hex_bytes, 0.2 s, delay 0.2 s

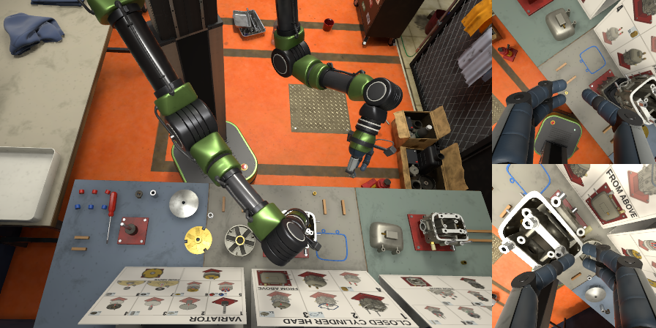R 149 826 146, 1 100 0, -59 0 -80, 10, tips 0 -8 141, 12 19 147, -12 19 147. L 368 767 330, 18 93 -32, -67 -12 -73, 21, tips 0 20 146, 12 -18 146, -12 -18 146. Base. Camera 1080, 4 91 41, 100 -4 0

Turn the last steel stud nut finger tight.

81F7DE803806805800BE98007C080A800800800800800800800805801807801803D55800800800800800800800800800800800800
